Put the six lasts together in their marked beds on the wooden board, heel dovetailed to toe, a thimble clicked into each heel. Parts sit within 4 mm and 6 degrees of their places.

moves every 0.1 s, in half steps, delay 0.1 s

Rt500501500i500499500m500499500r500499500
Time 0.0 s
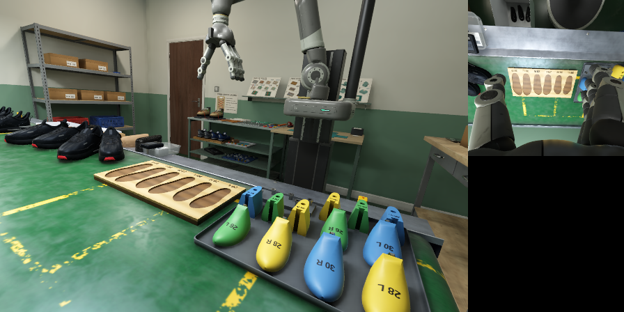C515 R484478483500600500584500446153t500408676i530590678m500590678r470590678e567376525

R500500500500510500500t500509500i500491500m500491500r500491500
R500500500500524500500t500512500i500488500m500488500r500488500
R500500500500542500500t500511499i500489499m500489499r500489499
R500500500500560500500t500508499i500490499m500490499r500490499
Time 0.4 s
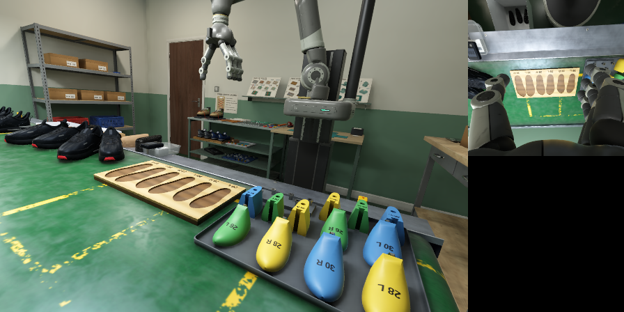C515 R484478483500600500573500432137t500418676i530578678m500578678r470578678e567376525

R500500500500568500500t500507500i500489500m500489500r500489500
R500500500500570500500t500507500i500488500m500488500r500488500
R500500500500572500500t500507500i500488500m500488500r500488500
R500500500500572500500t500507500i500488500m500488500r500488500
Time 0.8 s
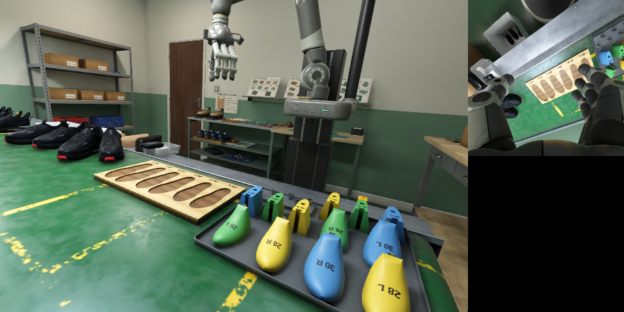C515 R484478483500600500527500404116t500426676i530565678m500565678r470565678e567376524

R500498500500564500500t500508499i500488500m500488500r500488500
R502498500500554500500t500508499i500489500m500489500r500489500
R504504492500542500500t500509499i500495500m500495500r500495500
R509512478500526500500t500510500i500496500m500496500r500496500
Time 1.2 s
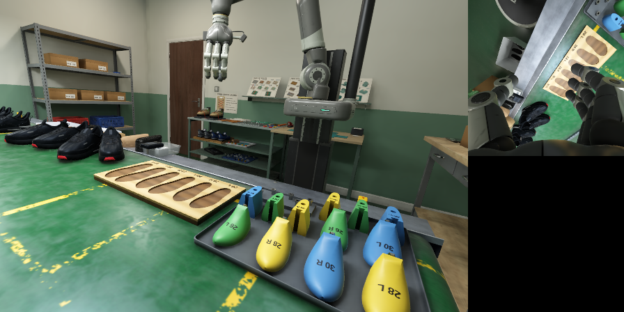C515 R484478482500600500485500401095t500435676i530553678m500553678r470553678e568376523

R516520459500520500500t500511500
R525528441500526500500t500500501i500499500m500499500r500499500
R530532428500532500500t500507500i500494500m500494500r500494500
R532534424500534500500t500503500i500499500m500499500r500499500
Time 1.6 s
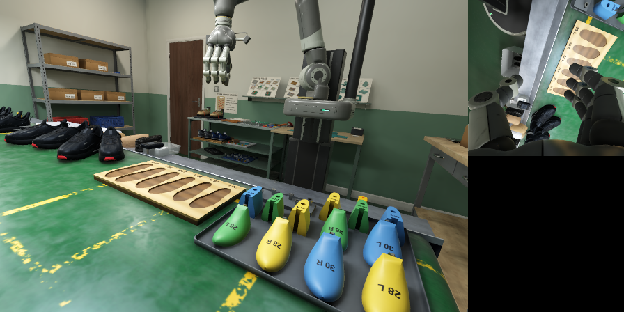C515 R489484470500600500465500406087t500441676i530551678m500551678r470551678e565377520

R534536424500534500500e479508483
R536536424498536502500t500501500i500501500m500501500r500501500e477510481
R538536424498536502500t500510500i500495500m500495500r500495500
R540536424498536500500t500503500i500501500m500501500r500501500
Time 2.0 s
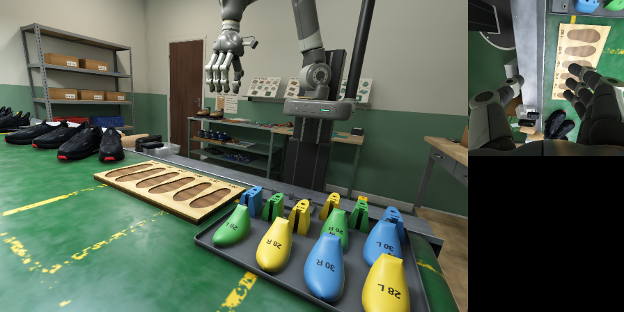C515 R497492453500600501441500419081t500445676i530549678m500549678r470549678e560379515

R540536426498536500500t500506500i500498500m500498500r500498500
R544536428498536500500t500498500i500503500m500503500r500503500
R549532429500536500500
R553530431500536500500
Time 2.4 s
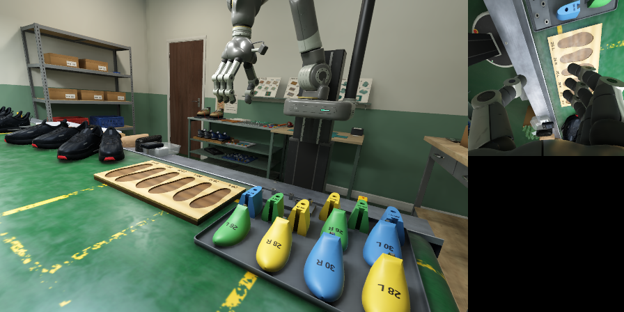C515 R507500437500600501421501439078t500449676i530550678m500549678r470549678e556382507

R555526431498536502500
R557522433498534502500
R561514437498534500500
R563510437498536500500
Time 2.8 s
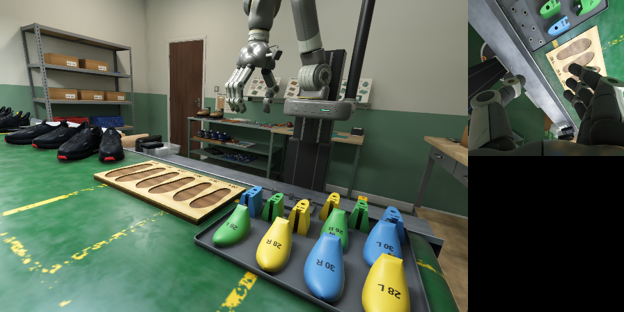C515 R519505422500600501407500462080t500447676i530550678m500550678r470550678e557384498

R565504439498536500500
R569502440500536500500e510506469
R573500444500536500500
R574500448498536500500
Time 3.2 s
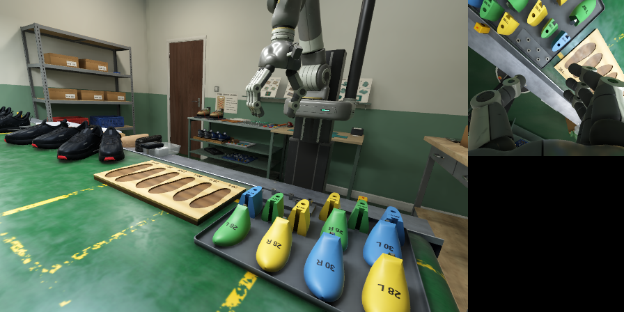C515 R535506409500600501401500489080t500447676i530550678m500550678r470550678e560386490

R576500450498536500500
R578500450500534500500
R578500452500534500500
R580500454498536500500
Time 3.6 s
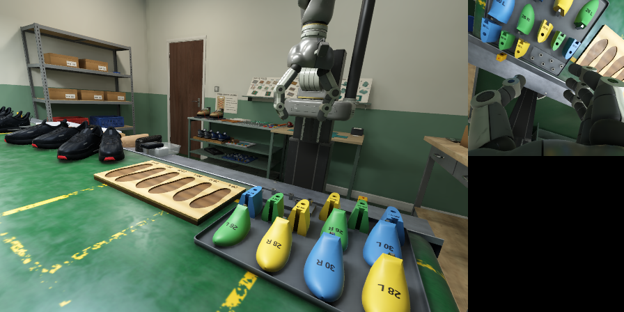C515 R551506398500600501401500517080t500447676i530550678m500550678r470550678e565387482

R580500456498536500500
R578498458500534500500
R564500465500528500500
R547500474498520500500
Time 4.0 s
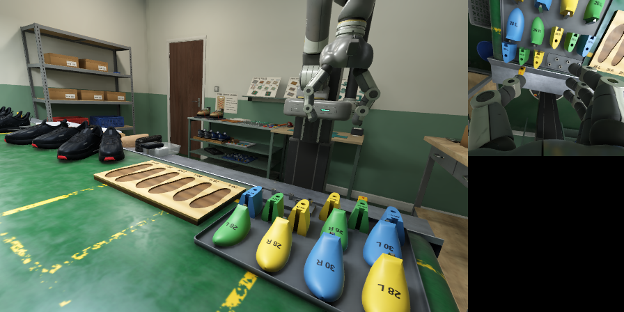C515 R568506389500600501409499541080t500447676i530550678m500550678r470550678e572389475

R525500487498510498500
R510498496
R502500500500500500500
hold
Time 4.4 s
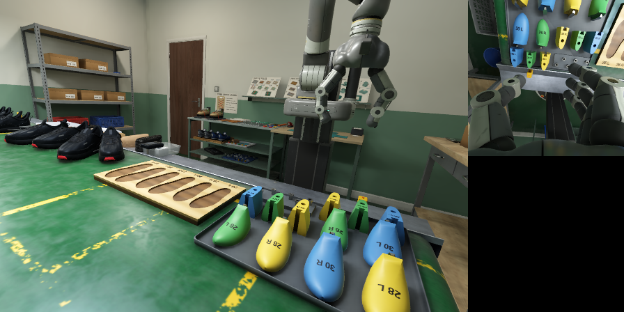C515 R571506387500600500411500546080t500447676i530550678m500550678r470550678e573389474

hold
B505500496
B517500486
B528499477
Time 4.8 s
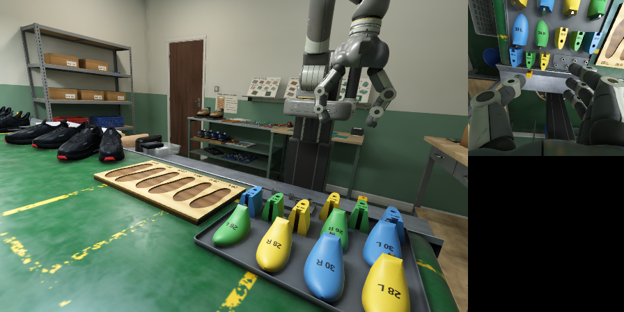C515 R568505386499600500412499547080t500447676i530550678m500550678r470550678e570389472

R492504494 B531499475
B522500483
R504496504 B511500494
B514500499
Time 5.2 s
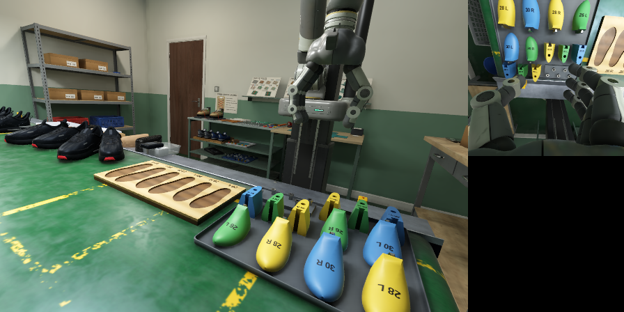C515 R553506379500600500414500552080t500447676i530550678m500550678r470550678e561390465

R504498502 B528500500
B543500498
B552500497
B554500498
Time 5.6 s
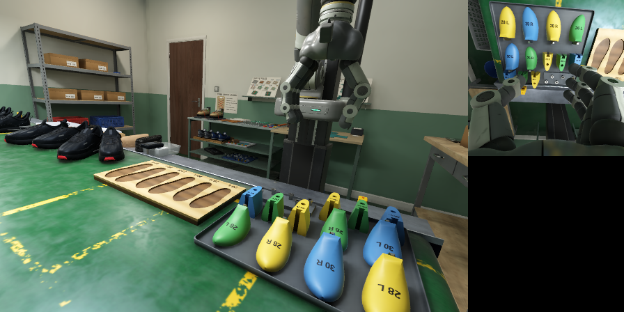C515 R543506366500600500415500552080t500447676i530550678m500550678r470550678e551389452

B549500498
B539500498
B526500499
hold
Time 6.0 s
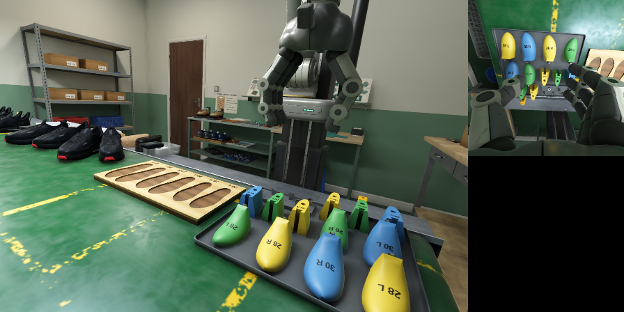C515 R532506352500600501415500552080t500447676i530550678m500550678r470550678e540390438

hold
R502500504500500500500t500501500i500499500m500499500r500499500 B500500500
R494514500t500505500i500495500m500495500r500495500
R484532499504500498500
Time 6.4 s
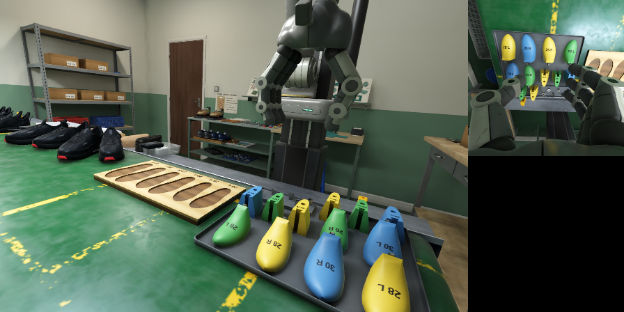C515 R531507352500600501415500552078t500448676i530549678m500549678r470549678e540390437

R480552505506500496500t500505500i500495500m500495500r500495500
R474570509508500496500t500505500i500495500m500495500r500495500
R466584508510500494500t500505500i500495500m500495500r500495500
R464590506510500494500t500505500
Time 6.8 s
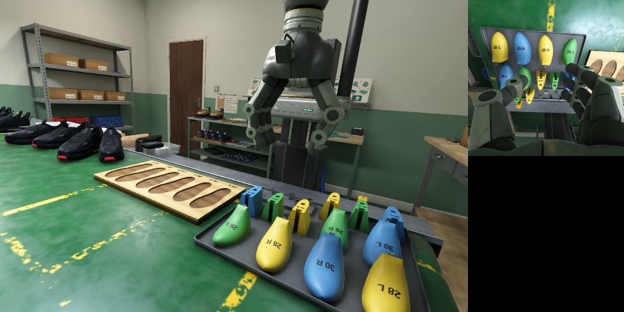C515 R526522353504600507415500552067t500454676i530543678m500543678r470543678e533398430

R466590508510500494500t500507499i500496500m500496500r500496500
R464586510510502494500t500502500i500498500m500498500r500498500e456560462
R453580512510502494500t500507499i500496500m500496500r500496500
R441574515508500494500t500499500i500500499m500500499r500500499
